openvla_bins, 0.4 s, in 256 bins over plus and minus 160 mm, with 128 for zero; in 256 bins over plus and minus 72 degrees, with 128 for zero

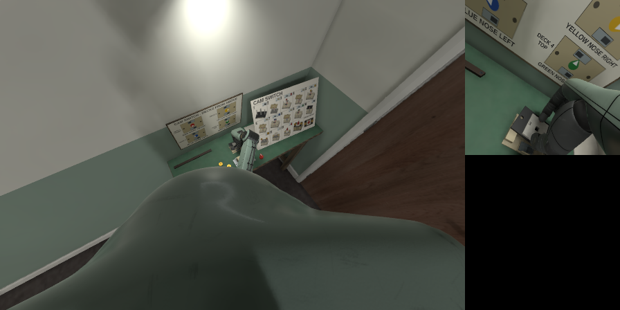R 26 -80 1080, 0 44 90, -41 -82 40, 13, tips 20 33 148, 21 77 149, 8 52 79, -13 49 71. Camera 965, 0 -45 -89

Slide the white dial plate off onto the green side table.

127 126 124 128 128 128 0 128 128 128 128 128 128 128 129 127 128 129 127
